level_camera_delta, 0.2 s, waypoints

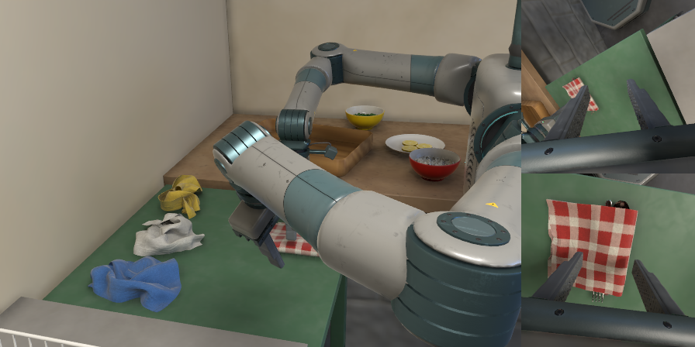R 60 634 1146, 0 100 -1, -28 -1 -96, 80. L 27 472 791, 22 84 49, -56 52 -64, 60. Base. Camera 694, -2 39 92, 100 4 0

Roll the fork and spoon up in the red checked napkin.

R498520493502500500500 L500500501 B500500500
